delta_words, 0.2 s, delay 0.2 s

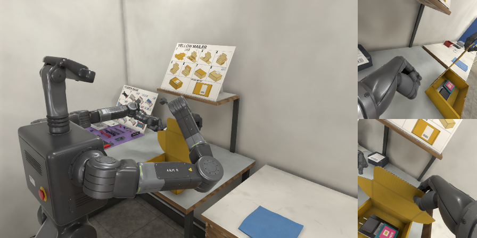R 45 465 1125, -4 96 28, 62 -20 76, 0, tips 17 45 121, 20 56 124, 4 55 124, -13 53 122, -28 55 110. L -112 563 1330, 33 56 -76, -92 0 -39, 0, tips 21 -44 80, 18 -48 125, 6 -43 75, -10 -40 66, -22 -39 60. Base. Camera 720, 0 34 94, 100 0 0

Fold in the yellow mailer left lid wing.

R down 15 tipnear 1 tipleft 1 open 1t502524488i500484493m501493497r501495498l501498499 L right 7 near 16 tipaway 0t501499501i500500500m500500500r500500500l500500501 B500500500
